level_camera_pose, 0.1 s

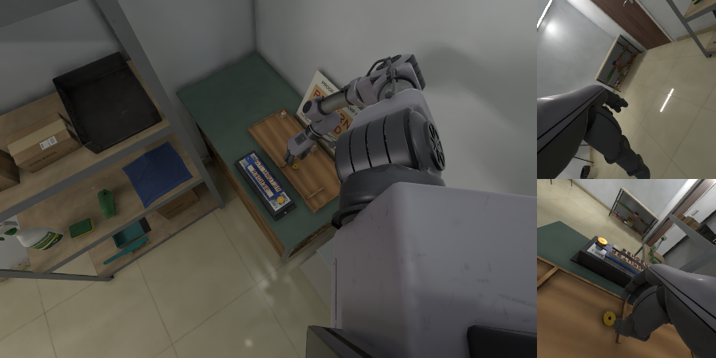R 117 891 486, -1 100 -1, -90 -1 -43, 34, tips 15 22 124, 23 71 125, 5 72 126, -11 40 66, -27 38 59. L -149 818 -323, -3 94 -34, 96 12 25, 96, tips 15 12 123, 26 -105 124, 5 -106 125, -16 -106 122, -40 -102 103. Base. Head -83 66. Camera 1751, 0 91 41, 100 0 0
R529723372499600499410499457034t500500500i500500500m500500500r500500500l500500500 L463705169497594466596512525096t500500500i500500500m500500500r500500500l500500500 B500500500 E500500

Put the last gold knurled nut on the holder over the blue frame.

R531729372500600500409500457034t500500501r500500499 L463704169497594466596512525096
